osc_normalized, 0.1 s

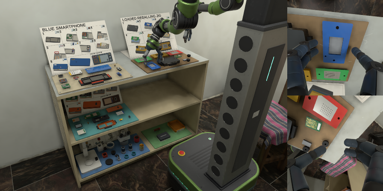R 556 -190 866, 0 0 -100, 56 -83 0, 36, tips 0 -27 130, 12 26 131, -12 26 131. L 493 150 806, 0 -1 -100, 7 100 -1, 77, tips 0 48 146, 12 -47 147, -12 -47 147. Base. Camera -629 922 1365, 73 -45 -52, -53 -85 0

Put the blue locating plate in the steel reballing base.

[0.000, 0.000, 0.000, 0.000, 0.000, 0.000, 0.42, 0.000, 0.000, 0.000, 0.000, 0.000, 0.000, 0.000, 0.000, 0.000, 0.000, 0.000, -0.013, 0.000, 0.000, 0.000, -0.23, 0.000, 0.000, 0.000, 0.000, 0.000, 0.000, 0.000, 0.000, 0.000, 0.000, 0.000, 0.000]
